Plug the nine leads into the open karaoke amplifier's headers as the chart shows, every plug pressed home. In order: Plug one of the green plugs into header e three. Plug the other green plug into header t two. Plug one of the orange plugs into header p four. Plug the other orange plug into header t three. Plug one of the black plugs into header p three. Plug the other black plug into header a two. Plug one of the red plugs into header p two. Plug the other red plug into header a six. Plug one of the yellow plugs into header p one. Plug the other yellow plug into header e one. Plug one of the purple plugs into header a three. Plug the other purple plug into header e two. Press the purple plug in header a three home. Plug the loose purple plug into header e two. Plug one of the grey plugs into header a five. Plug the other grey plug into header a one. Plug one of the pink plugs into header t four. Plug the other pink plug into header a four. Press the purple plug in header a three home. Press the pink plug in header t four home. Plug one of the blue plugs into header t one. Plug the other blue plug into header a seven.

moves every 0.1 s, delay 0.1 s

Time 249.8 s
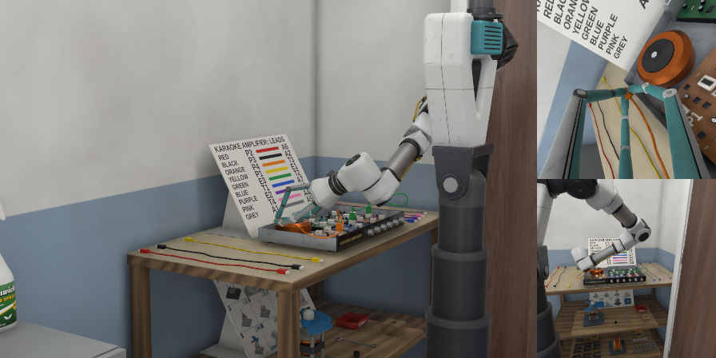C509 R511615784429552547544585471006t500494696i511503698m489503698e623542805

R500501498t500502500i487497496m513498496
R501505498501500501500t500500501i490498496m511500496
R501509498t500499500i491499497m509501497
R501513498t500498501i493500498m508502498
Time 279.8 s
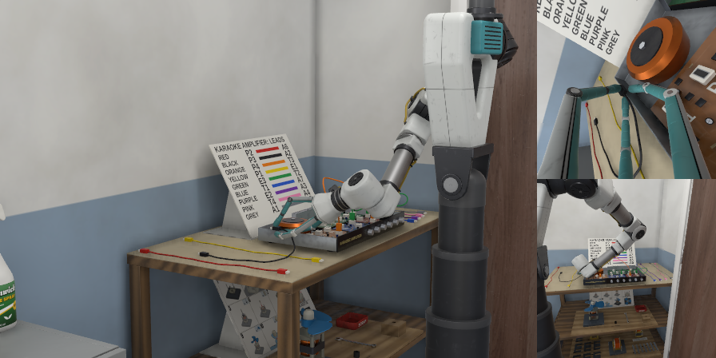C509 R511623784427548548540588473017t500481699i512504699m487505699e615540804

R501502498501500502500t500497501
Rt500498501i496500501m504500501
Ri496498500m505498500
Ri496497500m505497500
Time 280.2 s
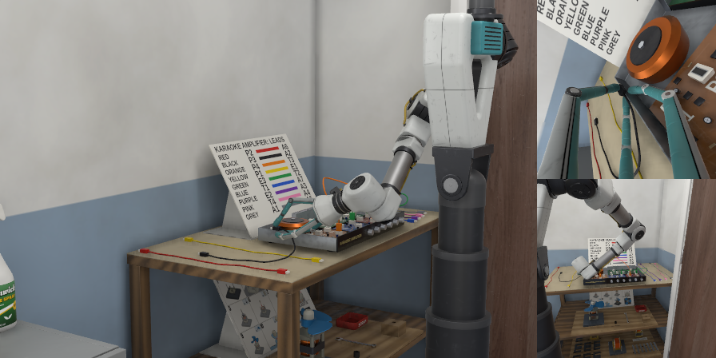C509 R511624783426546549538589475015t500478700i508505700m491505700e615541804

Rt500501500i495497500m505497500
Rt500504499i496498498m504498498
Rt500508497i491496495m509496495
Rt500511497i488494494m512494494
hold
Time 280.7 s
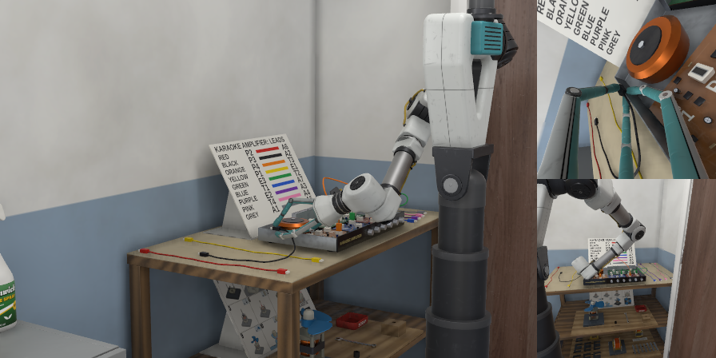C509 R511624784426545549538589475010t500479699i506503699m493503700e615541804

Rm512494495
hold
R501499498
R501497498
R500495499
R500492499
R500488499
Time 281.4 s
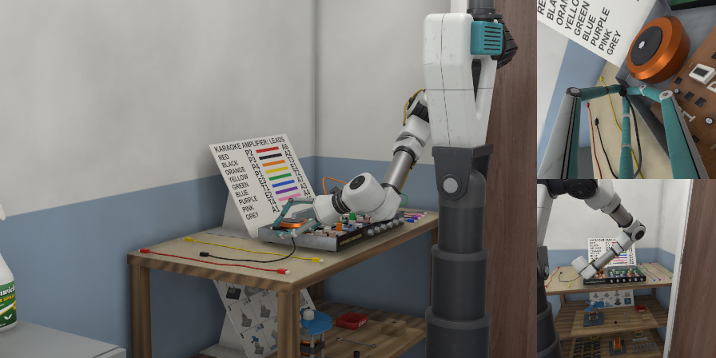C509 R511623784426546549538589475009t500481699i505503699m494503699e615541804

R500485499
R500482498t500504499
R501481498t500507498i489493495m511493495
R501483498
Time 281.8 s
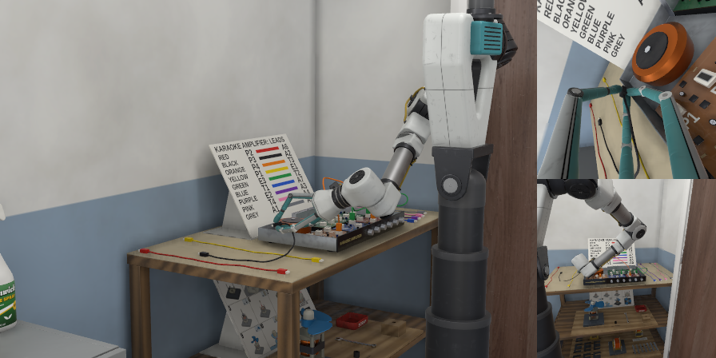C509 R511619784426545549538589475004t500483698i503503698m496503698e616539805

R501488499
R500493499501500500500
R500497499
hold
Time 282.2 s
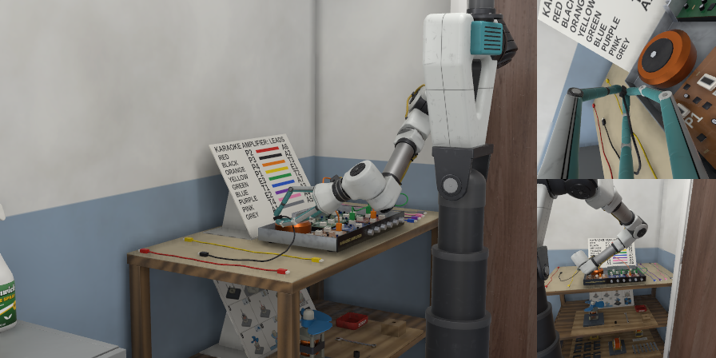C509 R511615784426546549538589475005t500483698i504502698m496502698e617538806

hold
hold
hold
hold
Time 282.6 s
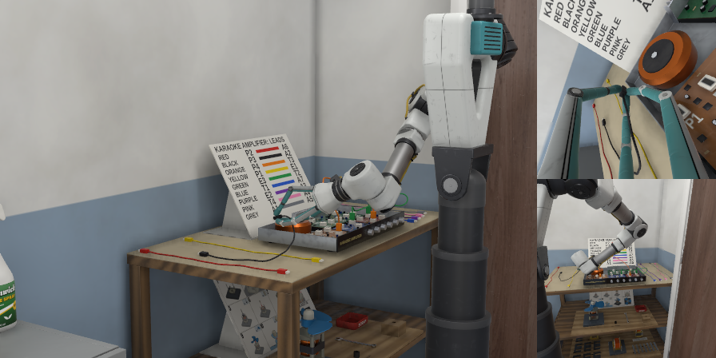C509 R511615784426545549538589475005t500483698i504502698m496502698e616538806

hold
hold
R500489500497501499500t500514495i482490491m519490491
R500481502492502497500t500522492i472484485m528484485
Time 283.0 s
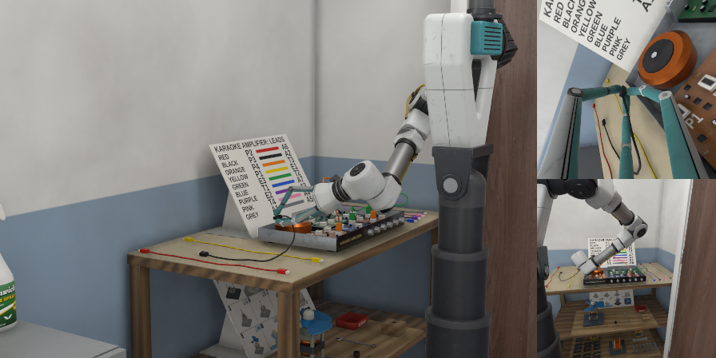C509 R511615784426545549538589475005t500483698i504502698m496502698e616538806

R499475506485504494500i472484484m529484484e513470514
R499476508478506490500t500521492i472484484
R499478511472509488500
R499481512469511486500
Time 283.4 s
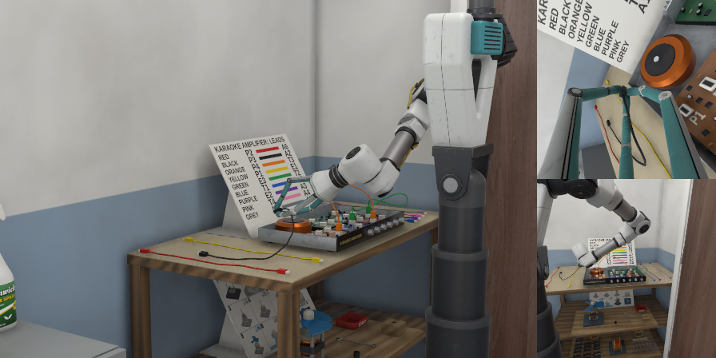C509 R511610785430555545541583462003t500484698i503502698m496502698e619531809

R501484512468514486500t500521492
R503487512468516486500
R505490513469519487500
R507493514470521487500
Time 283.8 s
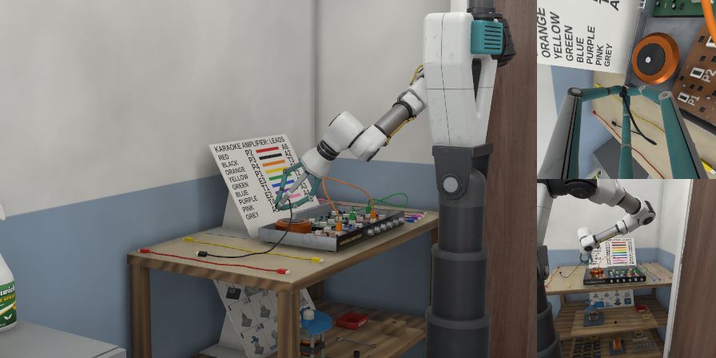C509 R512607789445578530544558431003t500485698i503502698m496502698e623519813

R509495514472523487500
R510497514473525487500
R512500513475527486500e496483502
R514501514477529486500e496487501
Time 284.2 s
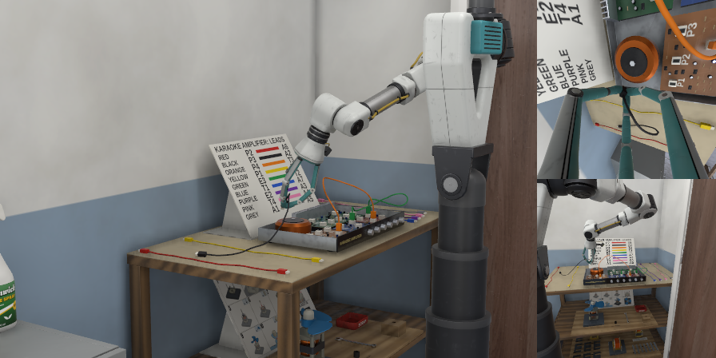C509 R516606793462591514529526408003t500485698i503502698m496502698e624511814

R517502514480530487500e498490501
R519503514482532488500e502494501
R523505513484534490500e507499501
R527506512486535491500e513501501
